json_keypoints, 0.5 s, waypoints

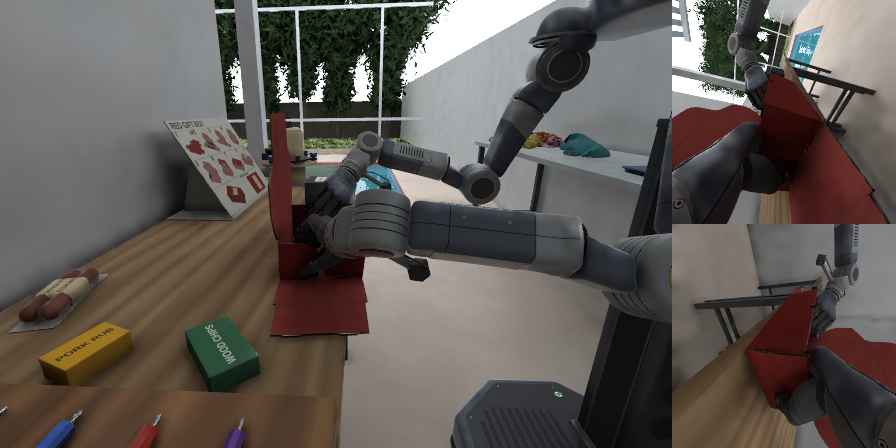R 620 -102 814, 70 10 -71, -12 99 2, 4, tips 16 38 122, 20 56 123, 4 56 124, -12 57 121, -28 57 109. L 607 123 802, 61 -23 -76, 4 96 -26, 0, tips 10 -42 123, 20 -55 125, 4 -54 126, -13 -55 121, -28 -60 109. Base. Camera 522 658 1064, 7 -95 -32, -100 -7 -1
{"right": {"points": [536.7, -113.9, 899.2, 621.9, -113.5, 813.9, 619.0, -90.2, 814.4], "thumb": [15.6, 37.8, 121.9], "index": [20.0, 56.4, 123.5], "middle": [4.5, 56.4, 124.4], "ring": [-12.0, 57.2, 121.4], "little": [-27.8, 57.2, 108.9]}, "left": {"points": [534.0, 151.0, 893.2, 607.2, 132.9, 799.3, 606.5, 113.6, 804.6], "thumb": [10.0, -41.8, 123.4], "index": [19.8, -55.2, 125.4], "middle": [3.7, -54.2, 126.0], "ring": [-13.0, -54.7, 121.5], "little": [-27.7, -60.1, 108.9]}, "base": [0.0, 0.0, 0.000]}

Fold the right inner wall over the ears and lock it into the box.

{"right": {"points": [539.1, -112.0, 875.6, 623.8, -109.6, 790.1, 621.4, -89.8, 790.6], "thumb": [16.6, 49.6, 118.0], "index": [20.4, 53.3, 122.6], "middle": [4.0, 51.3, 122.4], "ring": [-12.0, 55.1, 120.4], "little": [-26.7, 57.2, 108.8]}, "left": {"points": [533.7, 150.7, 885.2, 606.6, 132.4, 791.2, 605.8, 113.1, 796.4], "thumb": [14.3, -55.0, 119.2], "index": [19.6, -42.4, 120.4], "middle": [4.1, -47.5, 122.3], "ring": [-12.3, -50.9, 119.8]}, "base": [0.5, 0.1, 0.000]}
